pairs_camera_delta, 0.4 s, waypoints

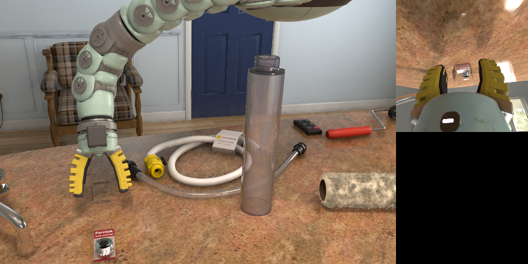R -173 102 688, 11 98 -15, 97 -7 23, 56. Camera 403, 1 -93 -38

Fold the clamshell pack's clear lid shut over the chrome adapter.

position x=+0 y=+2 z=+2 rotation rx=+0.0 ry=+0.0 rz=+0.1 grip=-26
